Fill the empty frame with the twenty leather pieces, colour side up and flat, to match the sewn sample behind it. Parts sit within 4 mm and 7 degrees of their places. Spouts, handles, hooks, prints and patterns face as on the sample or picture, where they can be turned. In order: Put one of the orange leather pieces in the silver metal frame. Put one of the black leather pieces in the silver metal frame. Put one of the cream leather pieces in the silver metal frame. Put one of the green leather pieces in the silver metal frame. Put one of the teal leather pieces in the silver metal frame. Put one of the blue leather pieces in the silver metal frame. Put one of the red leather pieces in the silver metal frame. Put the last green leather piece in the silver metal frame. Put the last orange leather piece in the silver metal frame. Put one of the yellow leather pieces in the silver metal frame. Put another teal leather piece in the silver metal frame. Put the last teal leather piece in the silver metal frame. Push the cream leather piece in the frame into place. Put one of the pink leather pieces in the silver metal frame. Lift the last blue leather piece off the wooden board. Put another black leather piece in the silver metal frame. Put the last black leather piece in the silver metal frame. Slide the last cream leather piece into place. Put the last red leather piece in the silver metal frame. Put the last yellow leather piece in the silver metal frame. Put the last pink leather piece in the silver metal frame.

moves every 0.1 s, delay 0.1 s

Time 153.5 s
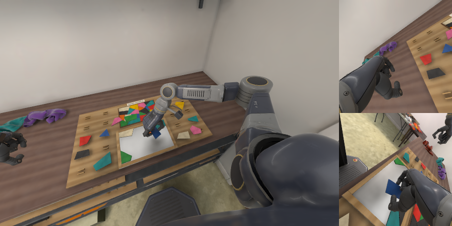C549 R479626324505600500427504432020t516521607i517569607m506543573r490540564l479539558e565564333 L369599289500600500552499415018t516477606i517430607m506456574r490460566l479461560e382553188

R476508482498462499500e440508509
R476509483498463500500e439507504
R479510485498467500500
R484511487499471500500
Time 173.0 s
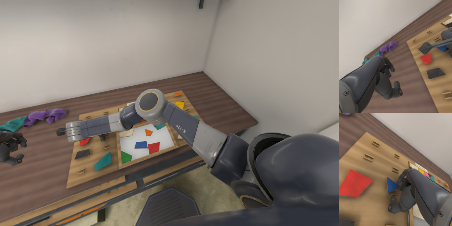C549 R412638333500600500490500599030t516516607i516578607m506544574r490540564l479539558e490561310 L369599289500600500552499415018t516477606i517430607m506456574r490460566l479461560e383553188

hold
R502500499
R502501499t500505499i500495500
hold
Rt501504500i501495500
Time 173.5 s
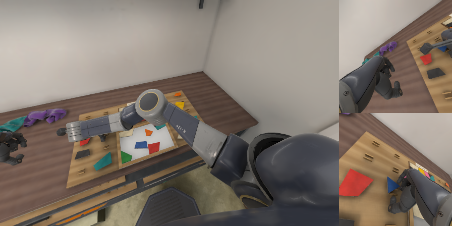C549 R412638333500600500490500599025t516520606i516574608m506544574r490540566l478539560e490561310 L369599289500600500552499415018t516477606i517430607m506456574r490460566l479461560e383553188

Rt500501500i500499500
Rt500499500m500500499r500500499l500500499
Rt500502500i500498500m500500501r499500500
Rt500499500i500499500m500500499
Rm500500501r500500501l501500500
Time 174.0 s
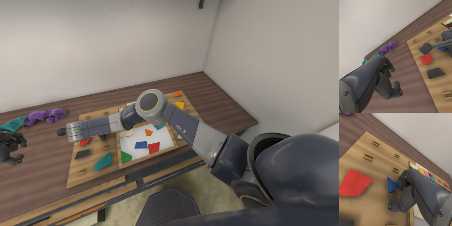C549 R412638333500600500490500599022t516521606i517572608m506544574r490540566l478539559e490561310 L369599289500600500552499415018t516477606i517430607m506456574r490460566l479461560e383553188

Rt501500500i500499500m500500499
Rr500500499
Rt500501500m500500501r500500499
R501496499t500501500m500500501r500500501
